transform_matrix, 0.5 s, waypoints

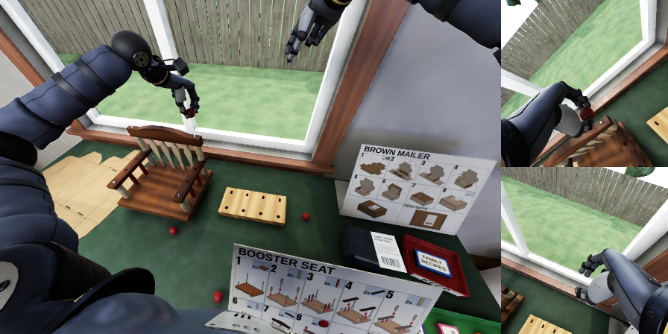R 645 72 552, -1 39 -92, 99 11 3, 26, tips 15 26 124, 24 67 125, 6 67 125, -10 40 66, -21 39 60. L 569 369 380, 1 -1 -100, -100 4 -1, 22, tips 15 -27 124, 24 -63 125, 6 -65 125, -10 -42 56, -22 -42 51. Base. Head 17 47. Camera 126 24 676, 65 20 -74, 29 -96 0
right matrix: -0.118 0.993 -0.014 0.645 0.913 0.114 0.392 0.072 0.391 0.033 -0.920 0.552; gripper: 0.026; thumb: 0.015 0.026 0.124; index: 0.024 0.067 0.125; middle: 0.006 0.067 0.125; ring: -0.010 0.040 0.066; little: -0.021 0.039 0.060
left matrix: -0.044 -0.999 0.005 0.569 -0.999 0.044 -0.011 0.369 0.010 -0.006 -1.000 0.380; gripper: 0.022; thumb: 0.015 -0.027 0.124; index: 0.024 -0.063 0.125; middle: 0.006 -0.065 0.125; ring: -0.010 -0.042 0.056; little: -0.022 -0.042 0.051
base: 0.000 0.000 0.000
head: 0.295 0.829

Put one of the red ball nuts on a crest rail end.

right matrix: -0.117 0.993 -0.017 0.646 0.912 0.114 0.393 0.071 0.392 0.031 -0.919 0.551; thumb: 0.015 0.025 0.124; middle: 0.006 0.068 0.125
left matrix: -0.041 -0.999 0.002 0.568 -0.999 0.041 -0.008 0.379 0.008 -0.002 -1.000 0.330; gripper: 0.008; thumb: 0.017 -0.042 0.121; index: 0.023 -0.057 0.123; middle: 0.006 -0.057 0.123; little: -0.021 -0.042 0.051
base: 0.000 0.000 -0.001
head: 0.297 0.829
